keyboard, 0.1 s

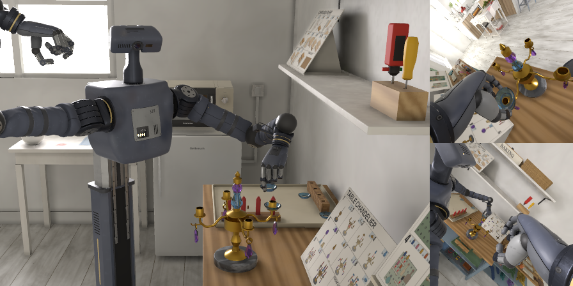R -425 140 1343, 32 94 10, 90 -34 27, 13, tips 18 27 107, 18 67 108, 6 43 74, -10 40 66, -22 39 60. L 188 565 1546, 0 100 2, 47 -2 88, 35, tips 15 -11 125, 15 -79 125, 7 -44 71, -10 -41 63, -22 -39 57. Base. Camera 829, 0 26 97, 100 -1 0

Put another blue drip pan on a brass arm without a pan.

R> x1 L> a11 r4 s25 q2 x15 thumb 0 2 0
